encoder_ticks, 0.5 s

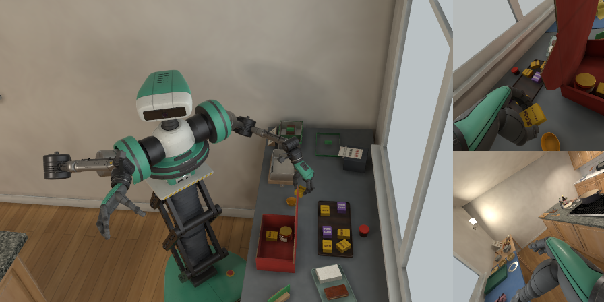R joints 5 115 27 118 54 -77 151, 494 -401 627, 95 3 -31, 5 -100 4, 96, tips 15 -12 123, 21 106 124, 4 106 125, -13 107 122, -28 104 102. L joints -29 41 35 122 52 -71 20, 353 429 127, -2 -20 -98, -96 -28 8, 36, tips 15 -22 124, 24 -72 125, 7 -72 125, -10 -42 56, -22 -42 51. Torso joints 371. Base. Camera 1446 -565 1607, -67 38 -64, 56 82 -10
2103,3360,2357,3393,2662,1168,3766,96,15,-12,123,21,106,124,4,106,125,-13,107,122,-28,104,102,1713,2519,2444,3438,2638,1240,2273,36,15,-22,124,24,-72,125,7,-72,125,-10,-42,56,-22,-42,51,371,0,0,2048

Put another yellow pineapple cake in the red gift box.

2101,3361,2357,3392,2662,1168,3767,96,15,-12,123,21,106,124,4,106,125,-13,107,122,-28,104,102,1604,2487,2488,3582,2754,1224,2078,21,15,-31,122,23,-67,124,6,-67,124,-10,-42,56,-21,-42,51,371,0,0,2048
